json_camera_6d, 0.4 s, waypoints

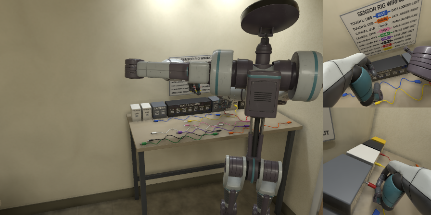R 510 13 2101, -4 83 55, 97 -9 21, 0, tips 24 47 134, 28 67 136, 9 56 79. L 257 -100 1916, 25 86 44, 40 32 -86, 11, tips 24 -36 134, 26 -81 135, 8 -54 93. Base. Camera 817, -2 -93 -36
{"right": {"position": [0.510, 0.013, 2.101], "rotation": [-0.229, -0.548, 0.805, 0.973, -0.094, 0.213], "gripper": 0.000, "thumb": [0.024, 0.047, 0.134], "index": [0.028, 0.067, 0.136], "middle": [0.009, 0.056, 0.079]}, "left": {"position": [0.257, -0.100, 1.916], "rotation": [0.881, -0.394, 0.263, 0.400, 0.323, -0.857], "gripper": 0.011, "thumb": [0.024, -0.036, 0.134], "index": [0.026, -0.081, 0.135], "middle": [0.008, -0.054, 0.093]}, "base": [0.000, 0.000, 0.000]}

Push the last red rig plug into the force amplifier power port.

{"right": {"position": [0.510, 0.013, 2.099], "rotation": [-0.230, -0.548, 0.804, 0.972, -0.094, 0.214], "gripper": 0.000, "thumb": [0.026, 0.058, 0.127], "index": [0.030, 0.056, 0.129], "middle": [0.009, 0.056, 0.079]}, "left": {"position": [0.256, -0.099, 1.917], "rotation": [0.881, -0.394, 0.263, 0.400, 0.323, -0.858], "gripper": 0.011, "thumb": [0.024, -0.035, 0.134], "index": [0.026, -0.081, 0.135], "middle": [0.008, -0.054, 0.093]}, "base": [0.000, 0.000, 0.000]}
